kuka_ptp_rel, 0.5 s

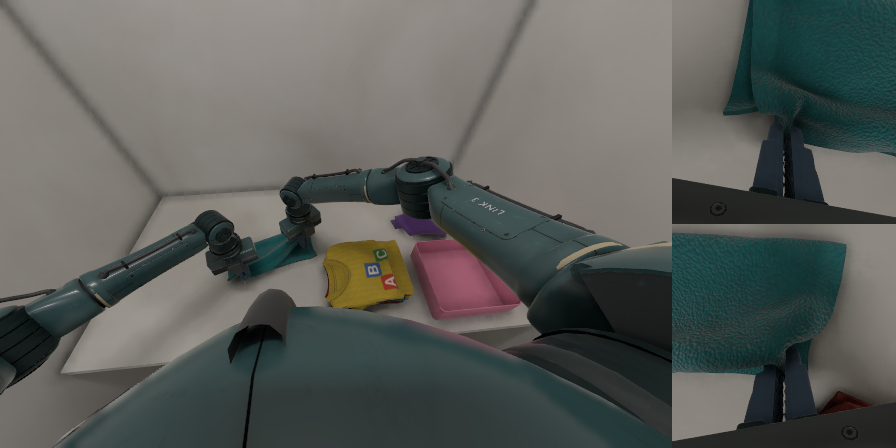R joints 73 4 -106 54 85 -66 26, 526 -21 824, 1 1 -100, 45 -89 -1, 4. L joints 51 33 -75 86 58 -81 -116, 463 161 819, 1 0 -100, 22 -98 0, 4. Torso joints 477. Base. Head -14 50. Camera 104 -19 1401, 62 -16 -77, -24 -97 0

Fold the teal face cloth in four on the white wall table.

R: PTP_REL {A1 1.27, A2 0.03, A3 1.08, A4 -0.14, A5 0.56, A6 -1.62, A7 -0.68}
R: GRIP(1.7)
L: PTP_REL {A1 1.96, A2 -0.09, A3 0.96, A4 -1.11, A5 1.71, A6 -1.48, A7 -2.36}
L: GRIP(0.8)
